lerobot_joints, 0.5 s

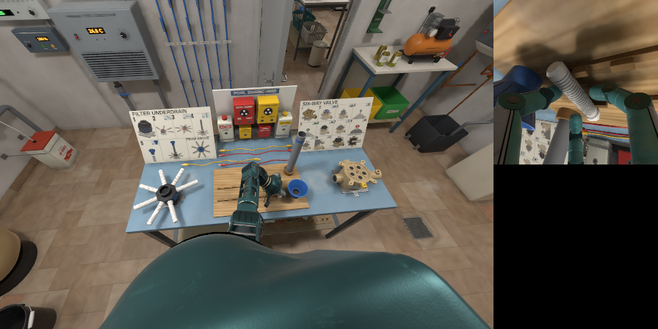R joints 31 26 54 -49 -91 -29, 412 -365 894, 14 -53 -84, 97 25 0, 42, tips 0 -29 153, 25 15 152, -25 15 152. Torso joints 827. Base. Head -26 55. Camera 95 -32 1711, 52 -25 -82, -44 -90 0
{"j1.pos": 31.3, "j2.pos": 25.7, "j3.pos": 53.9, "j4.pos": -48.9, "j5.pos": -91.4, "j6.pos": -29.4, "grip.pos": 28, "thumb_x.pos": 0.0, "thumb_y.pos": -28.9, "thumb_z.pos": 152.6, "index_x.pos": 25.3, "index_y.pos": 14.6, "index_z.pos": 152.0, "middle_x.pos": -25.4, "middle_y.pos": 14.6, "middle_z.pos": 152.3, "t1.pos": 827.0, "forward.pos": 0.0, "left.pos": 0.0, "turn_left.pos": 0.0, "pan.pos": -25.9, "tilt.pos": 55.0}

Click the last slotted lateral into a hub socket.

{"j1.pos": 31.6, "j2.pos": 26.6, "j3.pos": 51.5, "j4.pos": -48.9, "j5.pos": -90.2, "j6.pos": -28.4, "grip.pos": 20, "thumb_x.pos": 0.0, "thumb_y.pos": -24.9, "thumb_z.pos": 151.7, "index_x.pos": 19.5, "index_y.pos": 11.0, "index_z.pos": 152.0, "middle_x.pos": -17.9, "middle_y.pos": 10.6, "middle_z.pos": 152.3, "t1.pos": 827.0, "forward.pos": 0.0, "left.pos": 0.0, "turn_left.pos": 0.0, "pan.pos": -25.8, "tilt.pos": 55.0}
